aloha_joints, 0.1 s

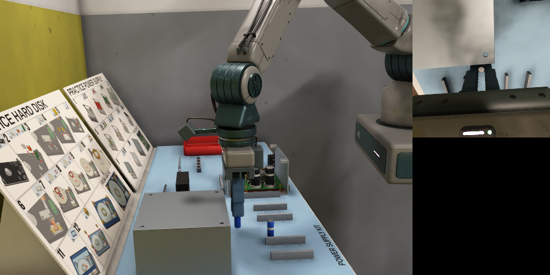R joints -30 51 21 88 -23 45 50, 476 402 66, 0 0 -100, 18 -98 0, 10. Torso joints 547. Base. Camera 422 1097 369, 15 -96 -24, -99 -14 -3
[-0.531, 0.883, 0.359, 1.540, -0.397, 0.787, 0.872, 0.10, 0.547, 0.000, 0.000, 0.000]

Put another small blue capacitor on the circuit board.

[-0.467, 0.789, 0.373, 1.647, -0.381, 0.777, 0.834, 0.00, 0.547, 0.000, 0.000, 0.000]
